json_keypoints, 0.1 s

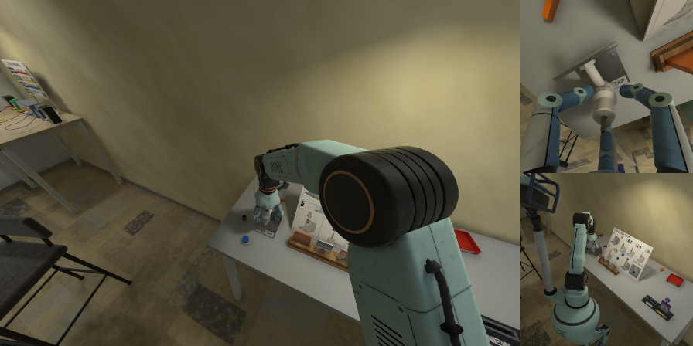R 475 259 92, -1 0 -100, -97 -26 0, 45, tips 0 -30 147, 26 15 146, -26 15 146. Base. Camera 57 223 666, 76 11 -65, 15 -99 0
{"arm": {"points": [475.6, 258.6, 211.8, 506.1, 267.3, 91.7, 443.8, 250.5, 92.0], "thumb": [0.0, -30.3, 146.6], "index": [26.5, 15.1, 146.2], "middle": [-26.1, 14.7, 146.0]}, "base": [0.0, 0.0, 0.000]}

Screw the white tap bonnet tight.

{"arm": {"points": [475.6, 258.5, 212.0, 503.8, 266.6, 91.8, 445.9, 251.0, 92.1], "thumb": [0.0, -25.3, 146.6], "index": [23.5, 13.1, 146.2], "middle": [-23.1, 12.7, 146.0]}, "base": [0.1, -0.2, 0.000]}
